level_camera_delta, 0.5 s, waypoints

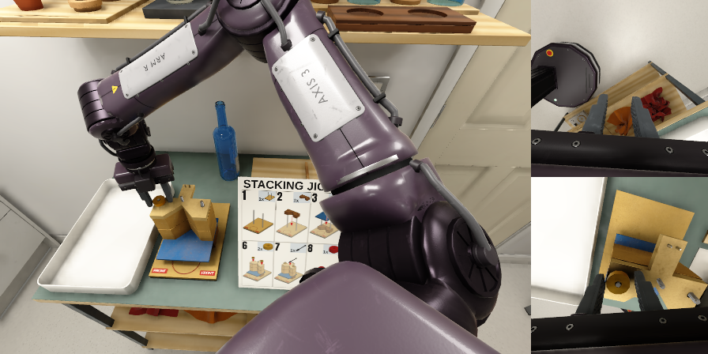R -264 477 382, 0 100 0, 96 0 29, 38. L -430 481 -37, 0 100 1, -75 0 66, 30. Base. Head -49 46. Camera 1512, 0 72 69, 100 0 0

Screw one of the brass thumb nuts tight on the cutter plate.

R499500500500500500480 L500500500500500500500 B500500500
